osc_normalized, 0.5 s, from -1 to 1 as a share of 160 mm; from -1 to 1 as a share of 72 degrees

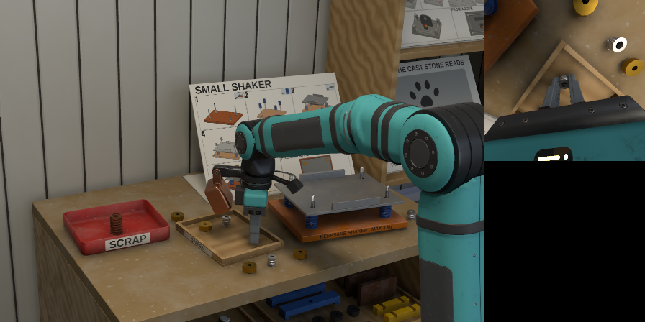R 679 -161 21, 0 0 -100, -65 76 0, 18. Camera -315 905 762, 65 -67 -36, -71 -71 3

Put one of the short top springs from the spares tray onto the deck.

[-0.133, -0.308, 0.411, -0.001, 0.000, 0.010, 1.00]
